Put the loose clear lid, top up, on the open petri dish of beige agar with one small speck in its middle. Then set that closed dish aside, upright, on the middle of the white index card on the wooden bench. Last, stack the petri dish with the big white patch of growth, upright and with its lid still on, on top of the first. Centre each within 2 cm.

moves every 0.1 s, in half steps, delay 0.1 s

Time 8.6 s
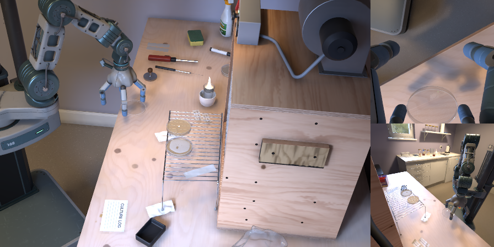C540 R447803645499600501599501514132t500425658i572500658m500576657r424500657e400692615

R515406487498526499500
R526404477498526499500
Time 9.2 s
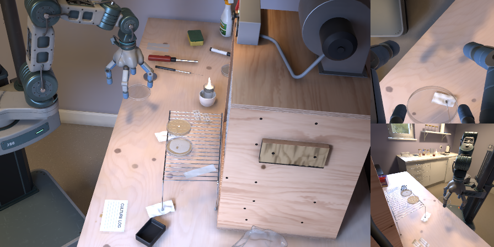C540 R457778636500600501599500487132t500425658i572500658m500576657r424500657e394689609

R581476431499526502500
R582488429498526499500
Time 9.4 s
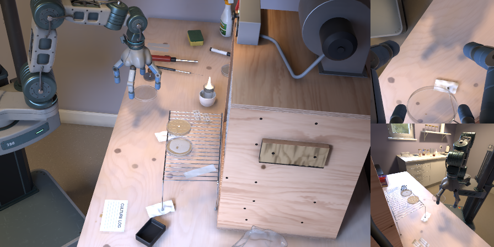C540 R465774629500600500598501478132t500425658i572500658m500576657r424500657e398690607

R583496428499526497500
R580498429501526498500
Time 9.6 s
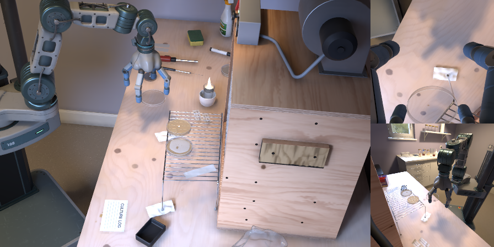C540 R474773622500600500595500469132t500425658i572500658m500576657r424500657e404692606

R583500428500528500500
R582502429498526499500
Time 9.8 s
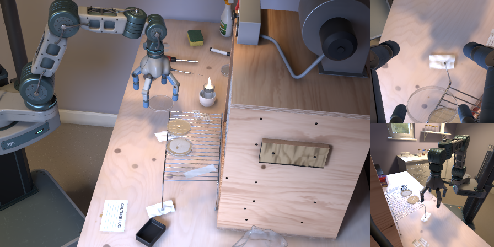C540 R485773612499600500590501457132t500425658i572500658m500576657r424500657e414697603

R576504433499526497500
R567506443499524497500
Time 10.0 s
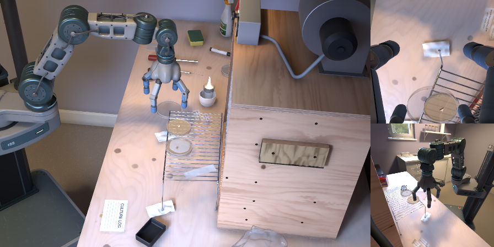C540 R493774605499600500586501449132t500425658i572500658m500576657r424500657e422702600

R547514460499520497500
R524522480501516498500
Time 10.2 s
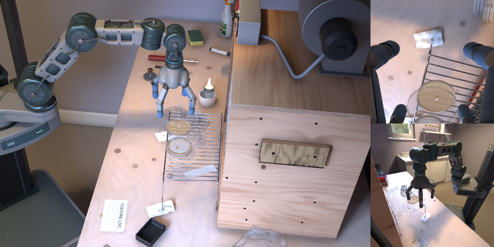C540 R499775600499600500581500442132t500425658i572500658m500576657r424500657e427706599

R508514493
hold
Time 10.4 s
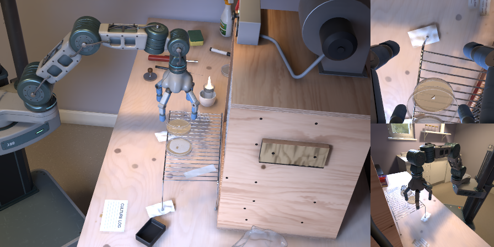C540 R499777599500600500579501439132t500425658i572500658m500576657r424500657e427707598

R500500500498500499500
hold
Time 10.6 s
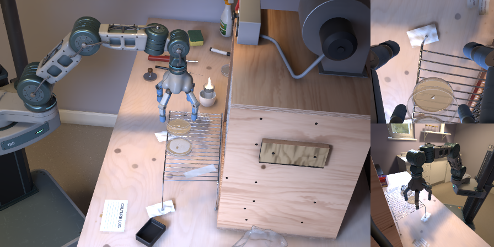C540 R500777599500600500579500439132t500425658i572500658m500576657r424500657e428707598

R499500502
hold
